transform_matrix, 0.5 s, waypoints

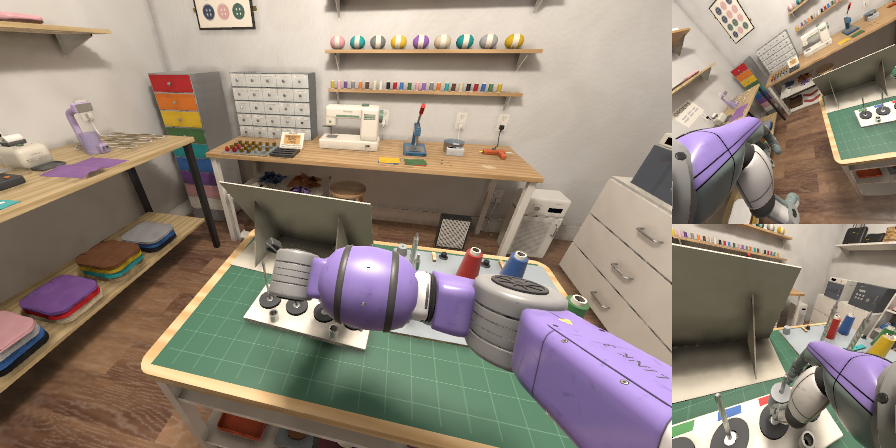R 606 -77 106, 37 15 -92, 39 -92 1, 13, tips 16 27 124, 16 66 125, 7 45 63, -10 43 56. L 401 418 442, 0 0 -100, -100 0 0, 40, tips 15 -9 116, 15 -84 116, 7 -43 74, -10 -40 66. Base. Camera 172 -18 560, 83 -16 -54, -19 -98 0
right matrix: 0.840 0.393 0.374 0.606 0.364 -0.920 0.148 -0.077 0.402 0.012 -0.915 0.106; gripper: 0.013; thumb: 0.016 0.027 0.124; index: 0.016 0.066 0.125; middle: 0.007 0.045 0.063; ring: -0.010 0.043 0.056
left matrix: 0.001 -1.000 0.001 0.401 -1.000 -0.001 -0.003 0.418 0.003 -0.001 -1.000 0.442; gripper: 0.040; thumb: 0.015 -0.009 0.116; index: 0.015 -0.084 0.116; middle: 0.007 -0.043 0.074; ring: -0.010 -0.040 0.066
base: 0.000 0.000 0.000

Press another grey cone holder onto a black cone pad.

right matrix: 0.839 0.393 0.376 0.606 0.364 -0.920 0.149 -0.077 0.404 0.012 -0.914 0.051; gripper: 0.000; thumb: 0.017 0.043 0.120; index: 0.018 0.051 0.120; ring: -0.010 0.042 0.056
left matrix: 0.001 -1.000 0.000 0.401 -1.000 -0.001 -0.003 0.418 0.003 0.000 -1.000 0.441; gripper: 0.039; thumb: 0.015 -0.009 0.115; index: 0.015 -0.085 0.116; ring: -0.010 -0.040 0.065
